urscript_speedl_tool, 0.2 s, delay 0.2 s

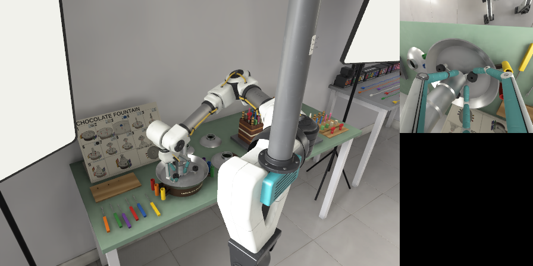R -91 804 972, 17 92 35, -97 22 -12, 44, tips 0 -29 199, 28 10 199, -24 14 199. Base. Camera 907, 0 52 85, 100 -1 0

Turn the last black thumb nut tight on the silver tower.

speedl(in_tool([0.027, 0.038, -0.016, 0.00, 0.00, -0.27]), a=5)
rq_move(192)
set_thumb([0.000, 0.000, 0.000])
set_index([-0.010, 0.008, 0.004])
set_middle([0.000, 0.000, 0.000])
set_base([0.000, 0.000, 0.00])
